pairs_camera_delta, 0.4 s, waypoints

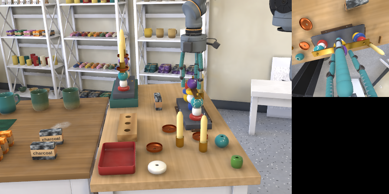R 192 -56 1222, 4 94 34, -52 -27 81, 62. Base. Camera 519, -3 -94 -35

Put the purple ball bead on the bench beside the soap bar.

position x=+0 y=+0 z=+0 rotation rx=+0.0 ry=+0.0 rz=-0.1 grip=-18 | base forward=+0 left=+0 turn_left=+0.0
